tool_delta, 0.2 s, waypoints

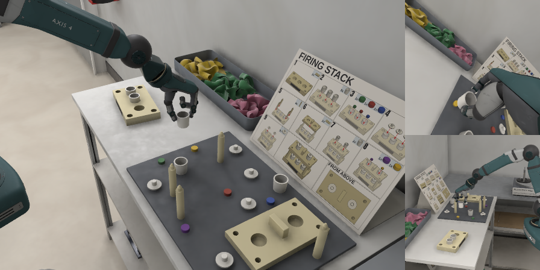R -52 558 865, 0 100 0, 93 0 36, 19, tips 15 22 124, 15 68 125, 7 44 63. Base. Camera 688, 0 59 81, 100 0 0

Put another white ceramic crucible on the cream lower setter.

R558484508500501488485t501509498i501491498m500500500 B500500500
